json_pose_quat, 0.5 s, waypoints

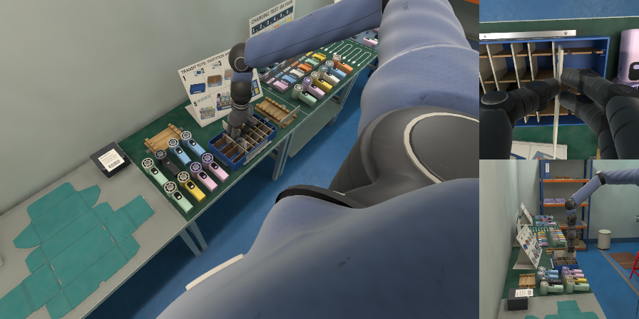R 598 -465 947, 1 1 -100, 0 100 1, 0, tips 0 -10 175, 15 9 177, -15 9 177. Base. Camera 110 -55 1720, 43 -35 -83, -64 -77 0
{"arm": {"position": [0.598, -0.465, 0.947], "rotation": [0.007, 0.002, 1.000, 0.005], "gripper": 0.000, "thumb": [0.000, -0.010, 0.175], "index": [0.015, 0.009, 0.177], "middle": [-0.015, 0.009, 0.177]}, "base": [0.000, 0.000, 0.000]}

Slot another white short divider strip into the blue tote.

{"arm": {"position": [0.595, -0.446, 0.933], "rotation": [0.008, -0.045, 0.999, 0.012], "thumb": [0.000, 0.010, 0.165], "index": [0.015, -0.006, 0.170], "middle": [-0.015, -0.007, 0.169]}}
